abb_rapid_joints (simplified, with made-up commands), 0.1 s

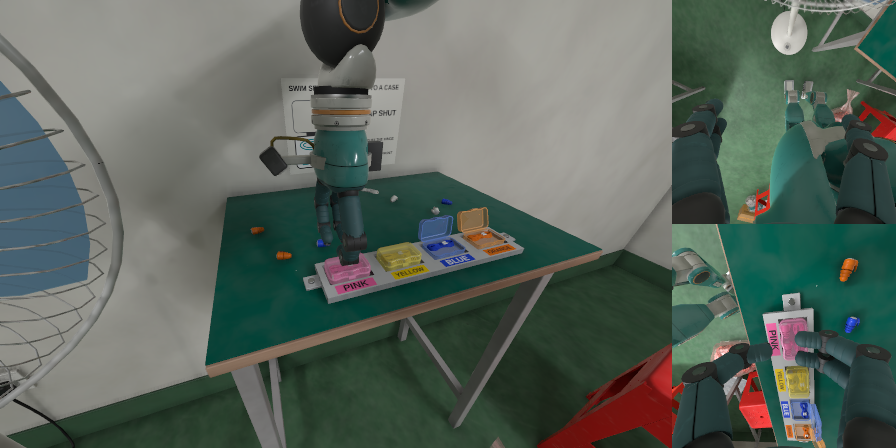R joints 100 77 -110 126 89 -56 97, 346 -244 59, -5 6 -100, 86 -51 -7, 22, tips 0 -20 130, 12 19 131, -12 19 131. L joints 152 79 -109 138 -50 76 -15, 258 169 318, 0 0 -100, 0 -100 0, 126, tips 0 75 145, 12 -74 147, -12 -74 147. Torso joints 473. Base. Head -45 31. Camera 171 -64 248, 61 -61 -51, -71 -71 0
T_ROB_R: MoveAbsJ [100.2,77.0,-109.6,126.3,88.9,-56.4,96.8], v10, fine, tool0;
T_ROB_R: g_MoveTo 21.8;
T_ROB_R: Set_thumb [0.0,-20.2,129.6];
T_ROB_R: Set_index [11.5,18.6,131.1];
T_ROB_R: Set_middle [-11.5,18.8,131.0];
T_ROB_L: MoveAbsJ [152.2,79.3,-108.8,137.7,-49.5,75.8,-14.9], v10, fine, tool0;
T_ROB_L: g_MoveTo 126.1;
T_ROB_L: Set_thumb [0.0,75.1,145.4];
T_ROB_L: Set_index [11.5,-74.1,146.5];
T_ROB_L: Set_middle [-11.5,-74.1,146.5];
Set_torso [472.9];
Set_base [0.0,0.0,0.0];
Set_head [-45.0,30.9];

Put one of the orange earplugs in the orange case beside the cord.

T_ROB_R: MoveAbsJ [99.8,73.1,-108.1,119.7,87.5,-53.6,102.8], v300, fine, tool0;
T_ROB_R: Set_thumb [0.0,-20.1,129.5];
T_ROB_R: Set_index [11.5,18.1,130.9];
T_ROB_R: Set_middle [-11.5,19.2,131.3];
T_ROB_L: MoveAbsJ [152.3,79.4,-108.7,137.7,-49.4,75.9,-14.8], v10, fine, tool0;
Set_base [-0.1,0.0,0.0];
